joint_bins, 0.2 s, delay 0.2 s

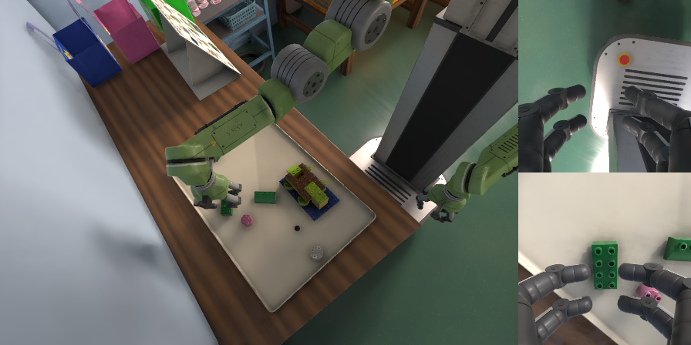R joints 1 34 33 28 141 117 -1, 651 -208 815, -1 0 -100, -77 64 1, 25, tips 19 -20 131, 18 20 131, -18 20 131, -18 -21 130. L joints -7 -41 -7 111 159 74 -98, 125 192 559, 0 0 -100, 11 -99 0, 40, tips 18 28 146, 18 -28 146, -18 -28 146, -18 28 146. Torso joints 661. Base. Camera 640 134 1516, -16 -43 -89, -76 62 -17

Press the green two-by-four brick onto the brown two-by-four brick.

128 128 119 130 134 117 134 51 128 128 128 128 128 128 128 128 128 128 128 128 128 128 128 128 128 128 128 81 128 128 128 128 128 128 128 128 128 128 128 128 128 128 128 128
